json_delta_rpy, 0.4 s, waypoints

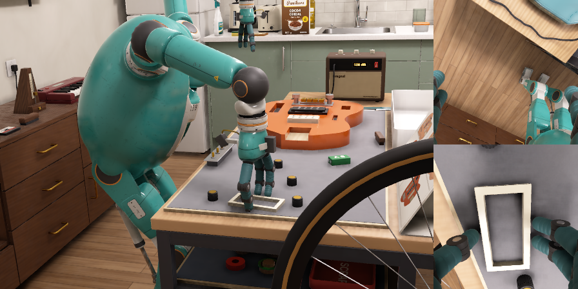R 391 -708 886, 2 2 -100, 32 95 3, 58, tips 0 -38 145, 12 37 146, -12 37 146. L 288 453 1054, 0 0 -100, 34 -94 0, 126, tips 0 75 145, 12 -74 147, -12 -74 147. Base. Camera 468 -1771 1324, -14 95 -29, 99 13 -4

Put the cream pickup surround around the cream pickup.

{"right": {"position": {"x": 0.9, "y": 1.0, "z": -4.4}, "rotation": {"roll": 0.6, "pitch": 0.0, "yaw": 0.0}, "grip": 0.30, "thumb": {"thumb_x": 0.0, "thumb_y": 1.3, "thumb_z": 0.8}, "index": {"index_x": 0.0, "index_y": -8.1, "index_z": 0.1}, "middle": {"middle_x": 0.0, "middle_y": -8.0, "middle_z": 0.1}}, "left": {"position": {"x": 0.6, "y": -1.2, "z": 0.7}, "rotation": {"roll": 0.0, "pitch": 0.0, "yaw": -0.1}}, "base": {"forward": 0.0, "left": -0.2, "turn_left": 0.0}}
